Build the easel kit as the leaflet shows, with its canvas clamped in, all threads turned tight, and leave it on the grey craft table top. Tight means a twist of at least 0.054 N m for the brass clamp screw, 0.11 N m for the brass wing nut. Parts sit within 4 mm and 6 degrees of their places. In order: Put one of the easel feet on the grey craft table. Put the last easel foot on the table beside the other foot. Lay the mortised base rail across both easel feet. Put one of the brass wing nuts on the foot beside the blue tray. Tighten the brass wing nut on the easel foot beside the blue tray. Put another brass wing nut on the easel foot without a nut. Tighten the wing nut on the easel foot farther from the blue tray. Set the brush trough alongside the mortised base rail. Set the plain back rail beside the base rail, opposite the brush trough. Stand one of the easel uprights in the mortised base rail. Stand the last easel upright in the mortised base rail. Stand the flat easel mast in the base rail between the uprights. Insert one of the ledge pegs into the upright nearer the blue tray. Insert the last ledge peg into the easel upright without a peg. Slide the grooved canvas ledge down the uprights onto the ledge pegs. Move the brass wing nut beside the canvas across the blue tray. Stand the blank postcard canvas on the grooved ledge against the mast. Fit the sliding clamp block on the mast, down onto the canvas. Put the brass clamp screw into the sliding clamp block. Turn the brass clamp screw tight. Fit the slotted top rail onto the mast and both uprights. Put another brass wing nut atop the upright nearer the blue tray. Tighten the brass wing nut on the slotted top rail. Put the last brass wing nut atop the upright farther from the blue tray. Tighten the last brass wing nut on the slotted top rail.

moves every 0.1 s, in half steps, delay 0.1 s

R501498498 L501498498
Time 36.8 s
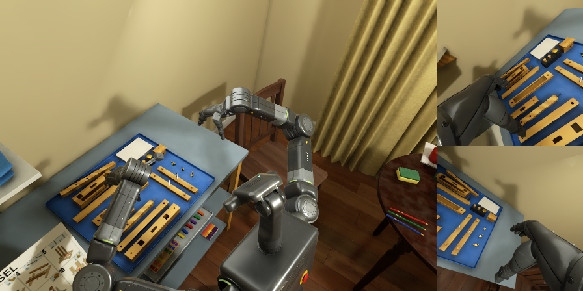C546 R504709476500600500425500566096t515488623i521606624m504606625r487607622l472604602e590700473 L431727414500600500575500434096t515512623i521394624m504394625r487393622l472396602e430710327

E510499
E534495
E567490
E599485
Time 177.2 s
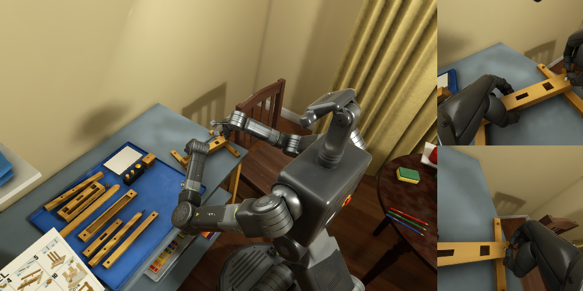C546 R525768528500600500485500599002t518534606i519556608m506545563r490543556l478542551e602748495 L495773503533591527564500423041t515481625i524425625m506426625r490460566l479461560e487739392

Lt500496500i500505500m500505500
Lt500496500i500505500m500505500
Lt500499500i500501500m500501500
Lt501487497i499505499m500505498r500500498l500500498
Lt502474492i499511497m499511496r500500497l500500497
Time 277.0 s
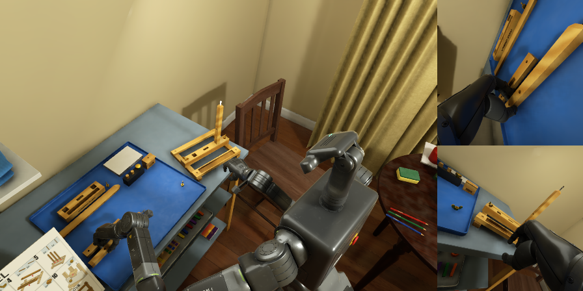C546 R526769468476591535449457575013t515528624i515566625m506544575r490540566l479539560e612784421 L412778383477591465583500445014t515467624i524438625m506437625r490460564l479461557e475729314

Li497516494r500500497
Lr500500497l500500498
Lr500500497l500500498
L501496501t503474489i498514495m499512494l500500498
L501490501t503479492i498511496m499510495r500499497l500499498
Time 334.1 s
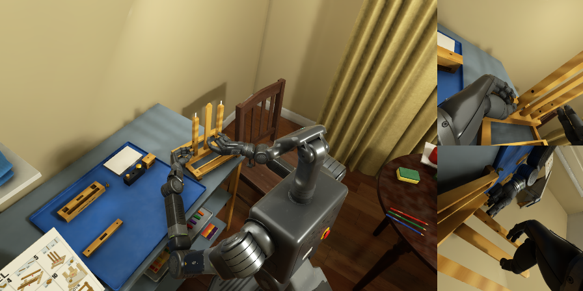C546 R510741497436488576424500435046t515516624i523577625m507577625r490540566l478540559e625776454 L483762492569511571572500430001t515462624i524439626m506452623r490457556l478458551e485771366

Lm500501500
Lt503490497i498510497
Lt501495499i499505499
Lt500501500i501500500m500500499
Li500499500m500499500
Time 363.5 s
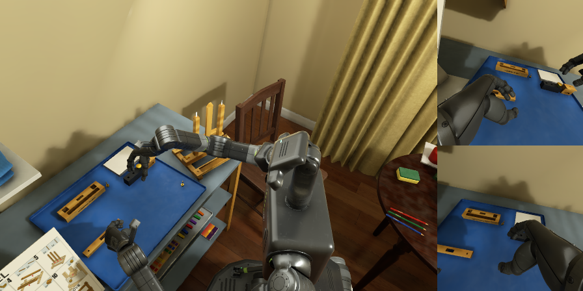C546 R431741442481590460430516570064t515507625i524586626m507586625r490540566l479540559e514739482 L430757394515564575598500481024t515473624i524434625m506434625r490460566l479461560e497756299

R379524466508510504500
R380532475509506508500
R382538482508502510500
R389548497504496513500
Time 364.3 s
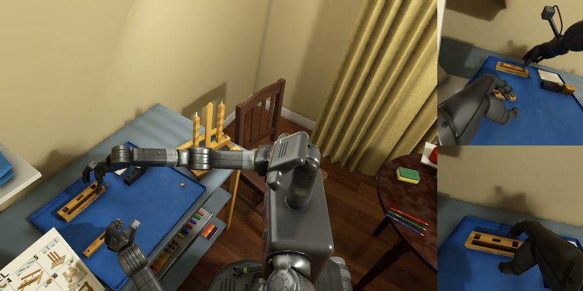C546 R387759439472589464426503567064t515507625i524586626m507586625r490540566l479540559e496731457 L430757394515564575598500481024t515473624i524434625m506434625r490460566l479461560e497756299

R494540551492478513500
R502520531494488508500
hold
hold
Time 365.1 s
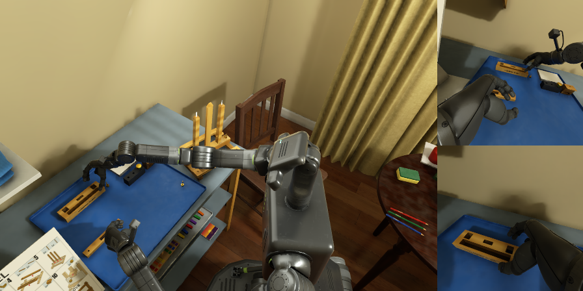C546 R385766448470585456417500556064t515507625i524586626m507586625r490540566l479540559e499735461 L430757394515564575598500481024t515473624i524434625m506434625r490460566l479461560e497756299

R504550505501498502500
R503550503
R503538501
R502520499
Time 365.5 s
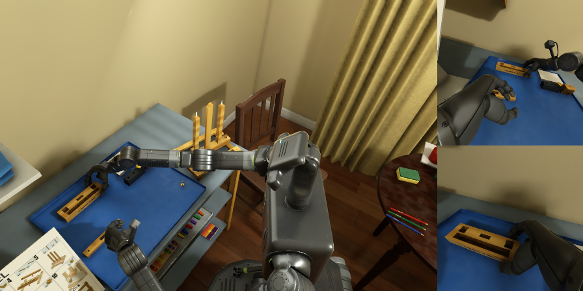C546 R385776449470585456417500556064t515507625i524586626m507586625r490540566l479540559e499737460 L430757394515564575598500481024t515473624i524434625m506434625r490460566l479461560e497756299

hold
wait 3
R504496499
R506494498
hold
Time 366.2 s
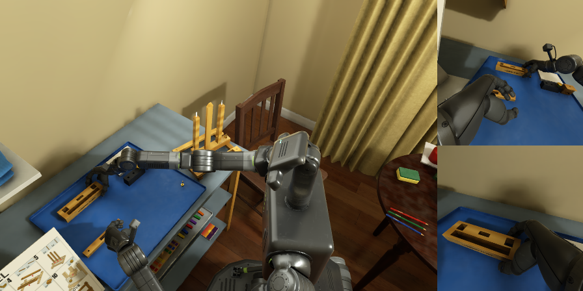C546 R385778449470585456417499556064t515507625i524586626m507586625r490540566l479540559e500738459 L430757394515564575598500481024t515473624i524434625m506434625r490460566l479461560e497756299

hold
hold
R502498499t500504500i500497500m500495500
Ri500496500
Rt500504500m500495500
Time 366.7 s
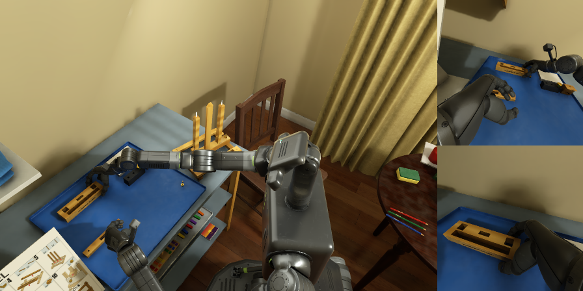C546 R386777449470585456417499556063t515508625i523585626m507585626r490540566l479540559e500738459 L430757394515564575598500481024t515473624i524434625m506434625r490460566l479461560e497756299

Rt500504500i500496500m500495500
Ri500496500m500495500
Rt500504500i500495500m500495500
Rt500499500i500495500m500500499
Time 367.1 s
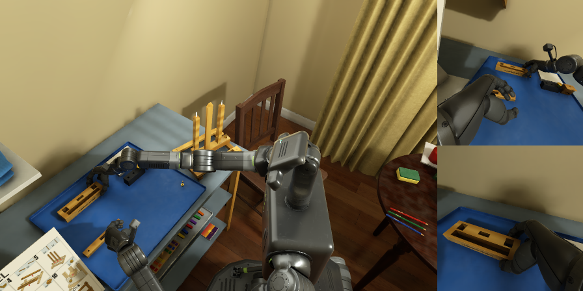C546 R386777449470585456417499556053t515512625i523580626m507579626r490540566l479540559e500738459 L430757394515564575598500481024t515473624i524434625m506434625r490460566l479461560e497756299

Rt500502499i500499499m500498499
Rt501516498i500493499m500492498r500500498l500500499
Rt502530494i499488498m499486497r500500497l500500497
Rt503535491i499484497m499483495r500500497
Rt503534492i498484497r500500497l501500498
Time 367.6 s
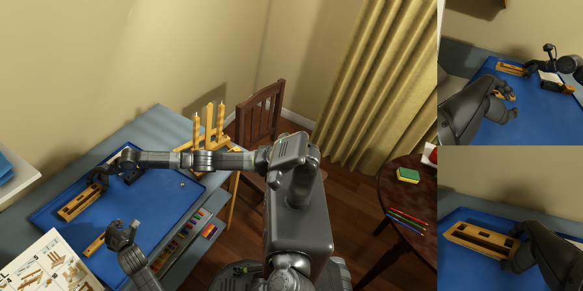C546 R385777449470585456417499556049t515514624i524578625m506577625r490540564l479540557e500738459 L430757394515564575598500481024t515473624i524434625m506434625r490460566l479461560e497756299

Rt503535491i498481496m500481494r500500497l501501498
Rr500500497l501501498
Rr500500497l500500498
Ri499482497m499482495r500500497l500500498 L504496499
R502490499 L532474496
R502482499r500501498l500501498 L569448492
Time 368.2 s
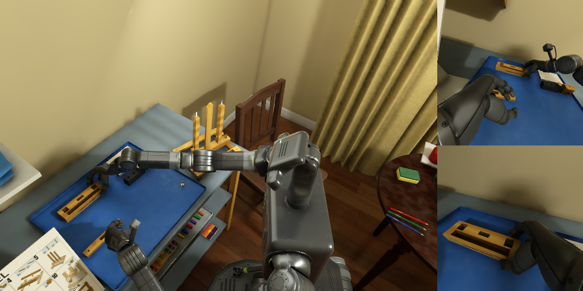C546 R385777449470585456417499556048t515514624i524577625m507577625r490540559l479540553e500738459 L430756394515564575598500481024t515473624i524434625m506434625r490460566l479461560e497756299

R504456499 L565450491
R504432499 L534474495
R500404500r499501499l500501499
R498392501e486454515
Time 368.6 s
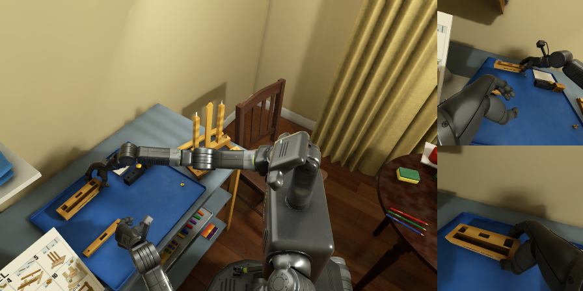C546 R386768449470585457417499556048t515514624i524577626m506577625r490541557l479541552e500737461 L440749393515564575598500481024t515473624i524434625m506434625r490460566l479461560e499756295

R499382498
R501376497r500502499
R503376497
R501378497
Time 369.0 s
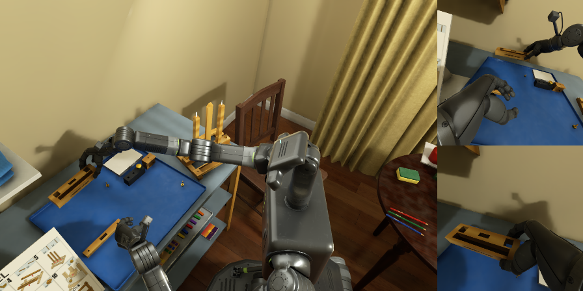C546 R385745449470585457417499556048t515514624i524577626m506577625r490542556l478542551e497727463 L440749393515564575598500481024t515473624i524434625m506434625r490460566l479461560e499756295

R501380497
R504380499
R504382499
R504388501
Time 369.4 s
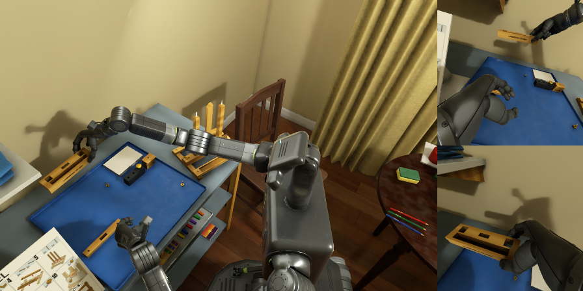C546 R385721448470585456417499556048t515514624i524577626m506577625r490543556l478542551e493714462 L440749393515564575598500481024t515473624i524434625m506434625r490460566l479461560e499756295

R506412500
R506436500
R504468501
R503486501
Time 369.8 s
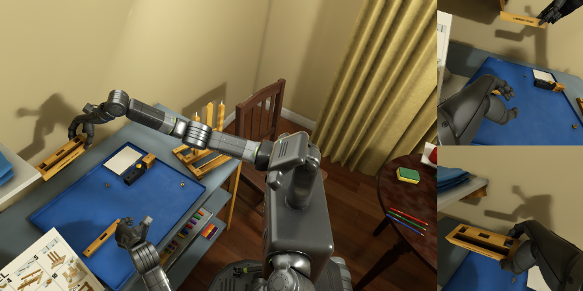C546 R386705448470585457417499556048t515514624i524577626m506577625r490543556l478542551e491702459 L440749393515564575598500481024t515473624i524434625m506434625r490460566l479461560e499756295

hold
hold
hold
B500500498
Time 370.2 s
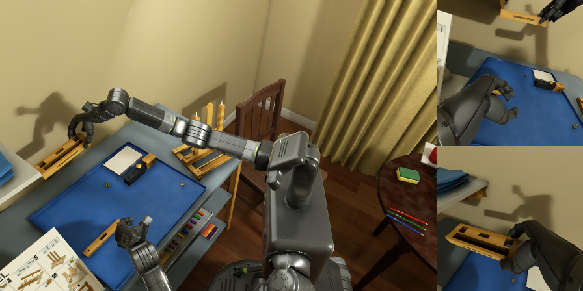C546 R385705449470585457417499556048t515514624i524577626m506577625r490543556l478542551e491701459 L440749393515564575598500481024t515473624i524434625m506434625r490460566l479461560e499756295

B500499491
B500498479
R503496501498500501500 B499496466
B498495454
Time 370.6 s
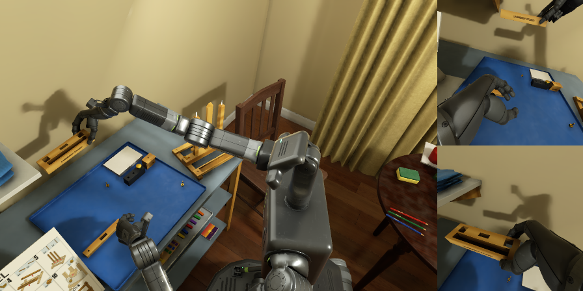C546 R389705456469585458419499559048t515514624i524577626m506577625r490543556l478542551e493701461 L441749398518564575597500477024t515473624i524434625m506434625r490460566l479461560e497756298

R505496502 B498494444
B498493435
B498492428
B498492425
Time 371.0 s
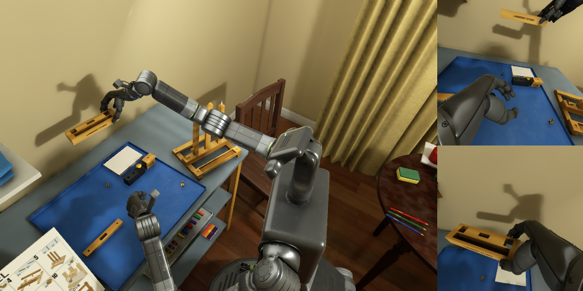C546 R407705489462585464431500572048t515514624i524577626m506577625r490543556l478542551e509701475 L448749423531564570592500460024t515473624i524434625m506434625r490460566l479461560e486756313

B498492423
B498491422
B498491424
B498492429
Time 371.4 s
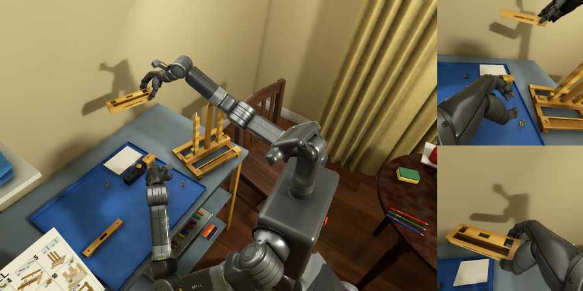C546 R439705527454585473449500586048t515514624i524577626m506577625r490543556l478542551e535701490 L464749454546564561580500440024t515473624i524434625m506434625r490460566l479461560e476756337

B498493434
B498494443
B499495453
B499496464
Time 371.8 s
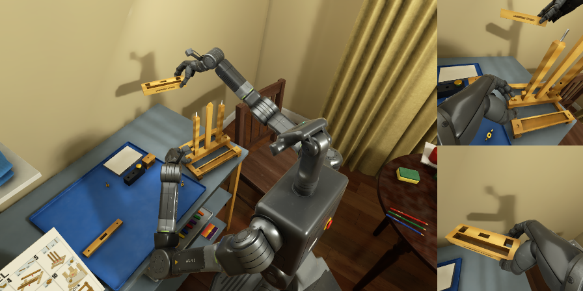C546 R471705552450585482466500594048t515514624i524577626m506577625r490543556l478542551e560701498 L482749475557564552568500426024t515473624i524434625m506434625r490460566l479461560e472756360

B500498476
B500499489
hold
hold
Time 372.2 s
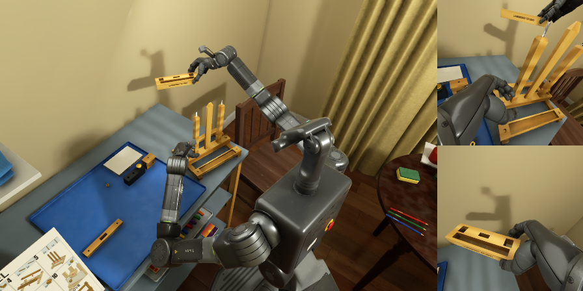C546 R482705559449585485472500596048t515514624i524577626m506577625r490543556l478542551e569701499 L488749481560564548563500422024t515473624i524434625m506434625r490460566l479461560e471756369

hold
hold
hold
R513492487500496500500 L499482502498500503500t500505500i500495500m500495500
R525488471500492500500 L495464504496500507500t500510500i500490500m500489500
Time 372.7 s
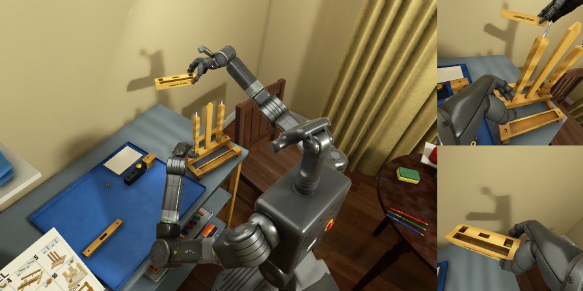C546 R481705559449585485472500596048t515514624i524577626m506577625r490543556l478542551e569701499 L488749481560564548563500423024t515473624i524434625m506434625r490460566l479461560e471756368

R547480451499486502500 L489434510491500511500t500515500i500485500m500485500
R563474433499482502500 L486412515488500516500t500516500i500485500m500485500
R577468423500478500500 L481392519486500519500t500511500m500490500
R581466416500474500500 L481390519485502521500
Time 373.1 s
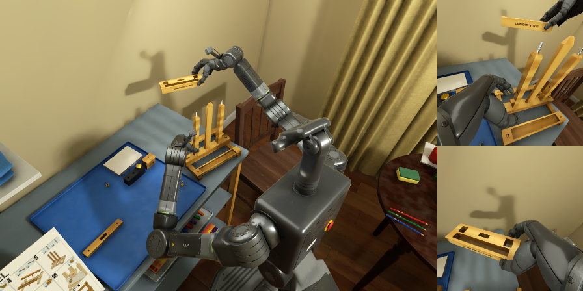C546 R489702550450585481464500593048t515514624i524577626m506577625r490543556l478542551e577708503 L485738483555571545563500423054t515487624i524419626m506419625r490460566l479461560e467748376

R582464414500474500500 L482390517485502521500
R579466415500474500500e554518515 L483400515486500519500
R576468416498474499500 L488422511490500513500
R574472419497476501500 L490446508492500509500
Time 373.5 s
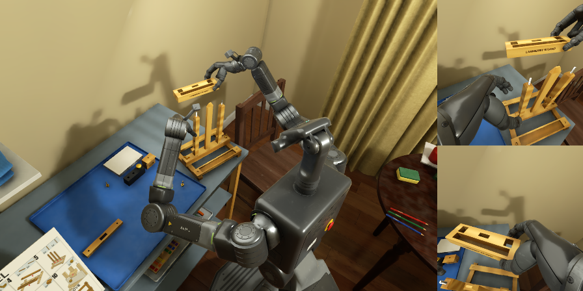C546 R505696533454585474449498586048t515514624i524577626m506577625r490543556l478542551e589715507 L481718487545582536563500422064t515493624i524414625m506414625r490460566l479461560e463728389

R557484435497480501500 L496472502
R540498454500486500500
R520508475500492500500
R507510488
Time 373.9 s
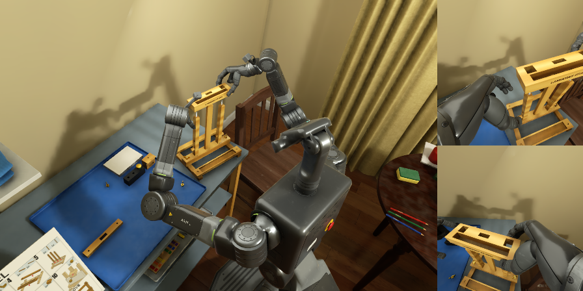C546 R517693520457585468438499579048t515514624i524577626m506577625r490543556l478542551e596718508 L480711488541585533563500422064t515493624i524414625m506414625r490460566l479461560e463721393

R500506496498498499500
hold
hold
hold
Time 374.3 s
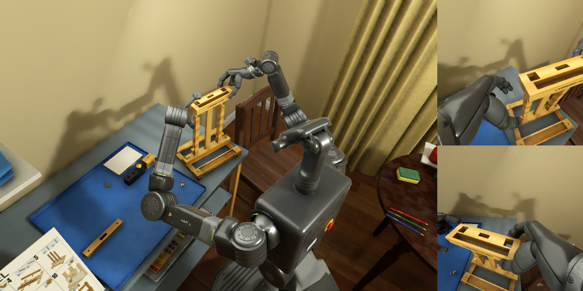C546 R518695519458585467437499578048t515514624i524577626m506577625r490543556l478542551e597719508 L480711488541585533563500422064t515493624i524414625m506414625r490460566l479461560e463721393

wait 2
R499498494 L498498496
hold
L499498494
hold
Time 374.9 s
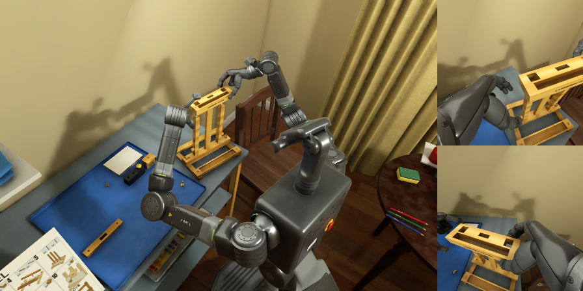C546 R518695519458585467437499578048t515514624i524577626m506577625r490543556l478542551e597719508 L479711488541585533563500422064t515493624i524414625m506414625r490460566l479461560e463721393

hold
hold
R502506501493498507500
R501516506490496513500
R501514506
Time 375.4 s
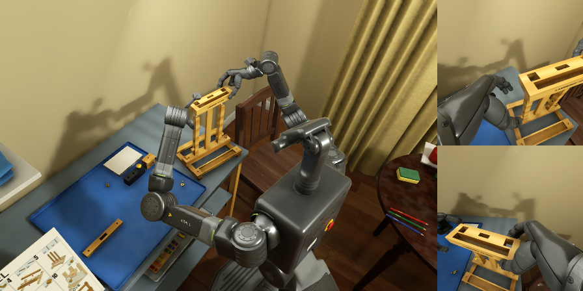C546 R518695519457584466436499577048t515514624i524577626m506577625r490543556l478542551e598720508 L479711488541585533563500422064t515493624i524414625m506414625r490460566l479461560e463721393

R500504500497498505500
R500496496499500502500
hold
hold
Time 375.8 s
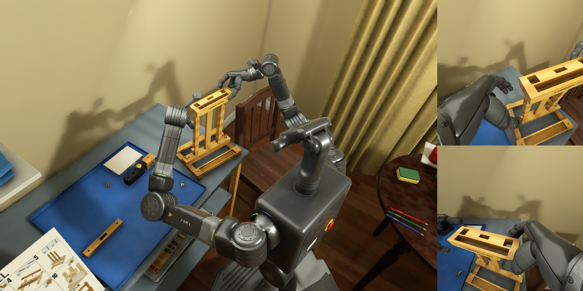C546 R518697520454580462435499576048t515514624i524577626m506577625r490543556l478542551e599724507 L479711488541585533563500422064t515493624i524414625m506414625r490460566l479461560e463721393

R501504498
R501512498499500502500
R502524497498500503500
R500530496497500505500
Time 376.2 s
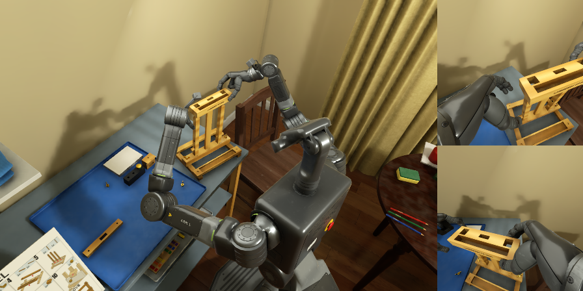C546 R518698520454580462436499576048t515514624i524577626m506577625r490543556l478542551e599725507 L479711488541585533563500422064t515493624i524414625m506414625r490460566l479461560e463721393

R499534497497500505500
R501532498497500505500
R502530497
R500526496498500503500
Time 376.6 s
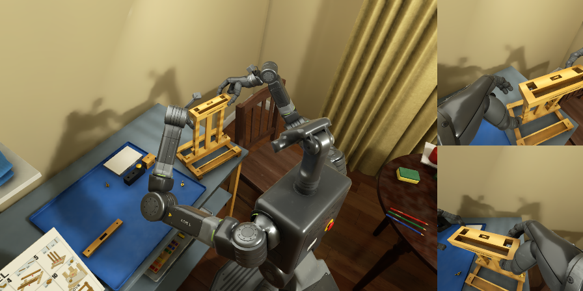C546 R518705520452578460436499576048t515514624i524577626m506577625r490543556l478542551e603731506 L479711488541585533563500422064t515493624i524414625m506414625r490460566l479461560e463721393

R499520497
R499514497
R499508497
R500504496
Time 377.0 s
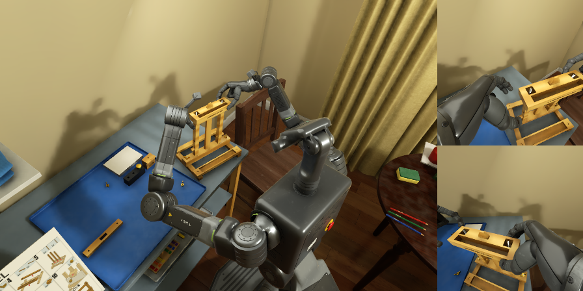C546 R518710520451577460436499577048t515514624i524577626m506577625r490543556l478542551e605735504 L479711488541585533563500422064t515493624i524414625m506414625r490460566l479461560e463721393

hold
hold
hold
L508498503
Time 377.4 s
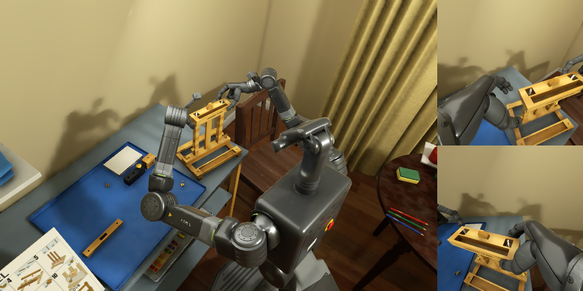C546 R518711520451577460436499577048t515514624i524577626m506577625r490543556l478542551e605736504 L479711488541585533563500422064t515493624i524414625m506414625r490460566l479461560e463721393

L515498510
L525500516
L531500522502498501500
L536500525
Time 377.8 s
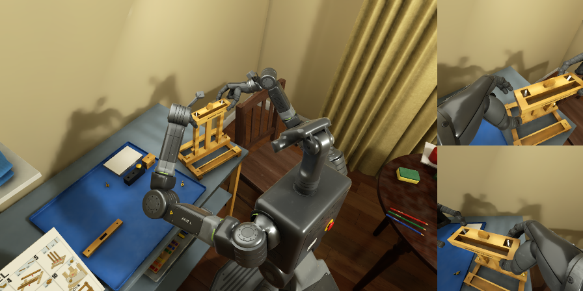C546 R518711520451577460436499577048t515514624i524577626m506577625r490543556l478542551e605736504 L483711490541585533563500422064t515493624i524414625m506414625r490460566l479461560e464721395

L536500525503498499500
L528500520
L520500513
L511498505
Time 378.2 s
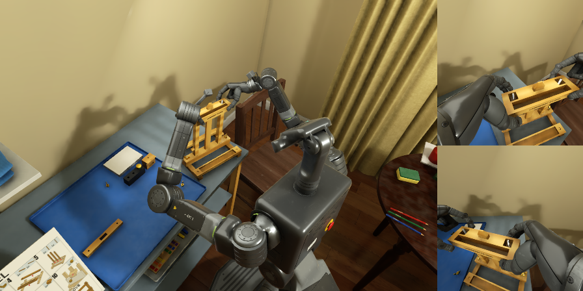C546 R518711520451577460436499577048t515514624i524577626m506577625r490543556l478542551e605736504 L489712496541584534564501423064t515493624i524414625m506414625r490460566l479461560e467721400

hold
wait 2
Lt500494500i500505500m500505500
Rt504536491i498482496m500481494
Li500505500m500505500
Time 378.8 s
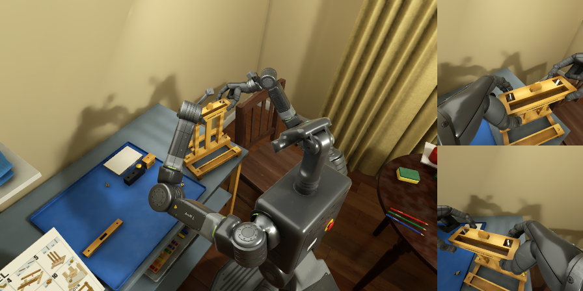C546 R518711520451577460436499577048t515514624i524577626m506577625r490543556l478542551e605736504 L490712496541584535564501423062t515492624i524415625m506415625r490460566l479461560e468721401

Lt500496500i500505500m500505500
Lt500496500i500505500m500505500
Lt500501500i500500499m500501500
Lt500492499i500503499m500503499l500500499
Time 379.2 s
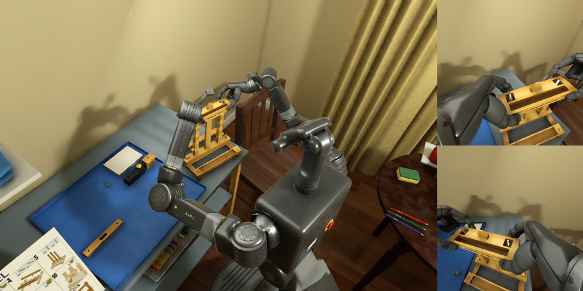C546 R518711520451577460436499576048t515514625i524577626m507576625r490543556l478542551e605736504 L490712496541584535564501423052t515488625i524421625m506421625r490460566l479461560e468721401

Lt501482497i499507499m500507498r500500497l500500497
Lt501476496i499511499m500510498
Li499511499r500500497l501500497
Lt502477496i499513499m500513498r500500497l501499497
Lm499513497r500500497
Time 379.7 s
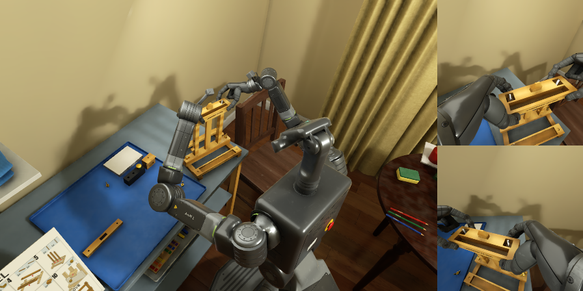C546 R518711520451577460436499576048t516514625i524577626m507576625r490543556l478542551e605736504 L490712496541584535564501423049t515485624i524421625m506421625r490460563l479461557e468721401

Li499513498r500500497l500500498
Lr500500497l500500498
hold
R501498498 L499500497
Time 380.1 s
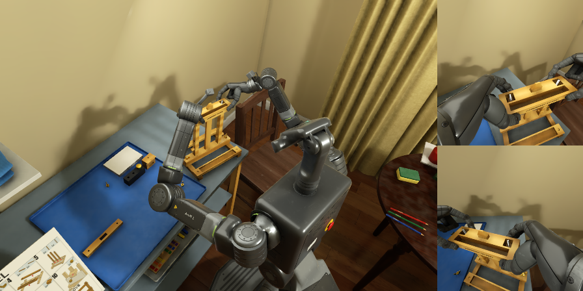C546 R518711520451577459436499576048t516514625i524577626m507576625r490543556l478542551e605736504 L490712496541584535564501423049t515485624i524422625m506422625r491461559l479460553e468721401

R501506498 L499506497t502476495r499499499l500499498
R499514497 L499516497
R499526497 L500526496
R499534497 L500534496m500512497r500499499l500499499e496518488
